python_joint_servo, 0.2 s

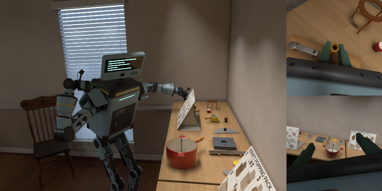R joints 60 64 50 140 -69 87 9, 255 -320 525, 81 58 -7, 57 -74 35, 110. L joints 131 113 -122 64 -113 29 28, 218 939 76, 39 65 -66, 86 -51 1, 21. Torso joints 464. Base. Camera 1367 -1214 838, -63 73 -27, 76 64 -5
right.servo_j([1.040, 1.116, 0.875, 2.441, -1.211, 1.512, 0.157])
right.gripper.move(0.110)
left.servo_j([2.282, 1.965, -2.128, 1.119, -1.972, 0.510, 0.486])
left.gripper.move(0.021)
torso.move(0.464)
base.move(0.000, 0.000, 0.000)

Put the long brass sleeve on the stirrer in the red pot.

left.servo_j([2.245, 1.978, -2.041, 1.151, -1.977, 0.563, 0.471])
left.gripper.move(0.000)
